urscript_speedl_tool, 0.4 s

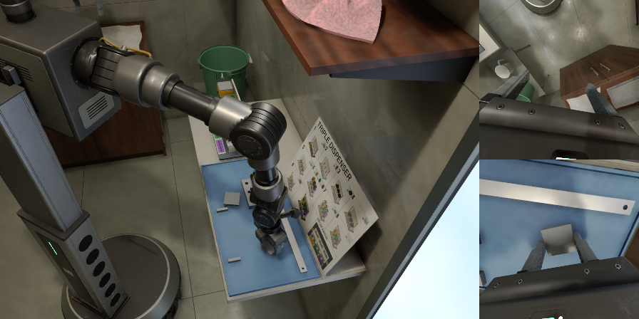R 115 1072 657, 12 99 8, 55 0 -83, 55. L -591 681 1483, 0 100 0, -88 0 47, 110. Camera 1941, 1 72 69, 100 -1 0

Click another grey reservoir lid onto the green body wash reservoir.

speedl(in_tool([0.002, 0.000, -0.010, 0.00, 0.00, 0.00]), a=5) # right
rq_move(154) # right
speedl(in_tool([0.000, 0.000, 0.000, 0.00, 0.00, 0.00]), a=5) # left
rq_move(0) # left
